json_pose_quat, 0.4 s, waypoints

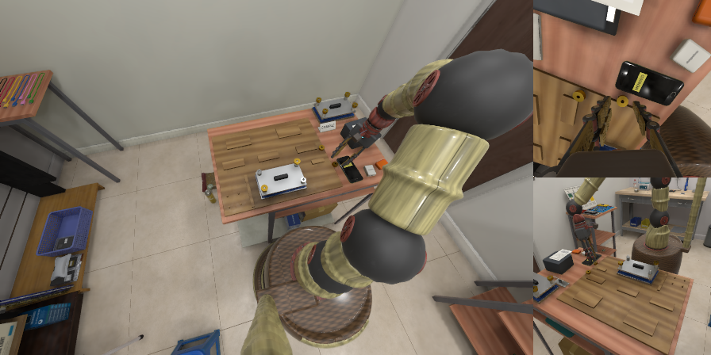R 430 -246 60, -1 28 -96, -88 -45 -13, 44. Camera 38 175 755, 46 -10 -88, -21 -98 0
{"arm": {"position": [0.430, -0.246, 0.060], "rotation": [0.119, -0.849, 0.510, 0.075], "gripper": 0.044}}

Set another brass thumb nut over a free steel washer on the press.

{"arm": {"position": [0.430, -0.237, 0.030], "rotation": [0.116, -0.824, 0.547, 0.089]}}
